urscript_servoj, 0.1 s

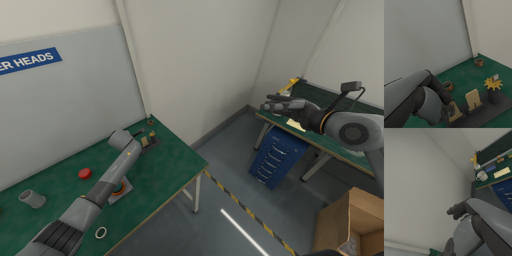R joints -21 44 37 129 -107 53 -93, 486 -316 439, 63 76 -20, 68 -65 -34, 96, tips 17 -13 122, 29 106 123, 6 107 125, -18 107 121. L joints 29 19 -29 68 -1 -55 74, 710 199 82, 18 -20 -96, -85 -53 -4, 0, tips 17 -39 123, 24 -52 125, 6 -52 124, -13 -40 61. Torso joints 768. Base. Head -10 45. Camera 131 -14 726, 70 -12 -70, -17 -99 0
servoj([-0.3664, 0.7691, 0.6391, 2.2480, -1.8667, 0.9290, -1.6235]) # right
rq_move(0) # right
set_thumb([0.017, -0.013, 0.122]) # right
set_index([0.029, 0.106, 0.123]) # right
set_middle([0.006, 0.107, 0.125]) # right
set_ring([-0.018, 0.107, 0.121]) # right
servoj([0.5101, 0.3236, -0.5114, 1.1792, -0.0189, -0.9613, 1.3003]) # left
rq_move(255) # left
set_thumb([0.017, -0.039, 0.123]) # left
set_index([0.024, -0.052, 0.125]) # left
set_middle([0.006, -0.052, 0.124]) # left
set_ring([-0.013, -0.040, 0.061]) # left
set_torso([0.768])
set_base([0.000, 0.000, 0.0000])
set_head([-0.1709, 0.7778])

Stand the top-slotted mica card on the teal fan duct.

servoj([-0.3673, 0.7685, 0.6398, 2.2484, -1.8660, 0.9289, -1.6243]) # right
servoj([0.5102, 0.3264, -0.5081, 1.1932, -0.0144, -0.9747, 1.2941]) # left
set_thumb([0.020, -0.058, 0.115]) # left
set_index([0.023, -0.041, 0.120]) # left
set_middle([0.006, -0.045, 0.120]) # left
set_ring([-0.013, -0.040, 0.058]) # left
set_base([0.000, 0.000, 0.0006])
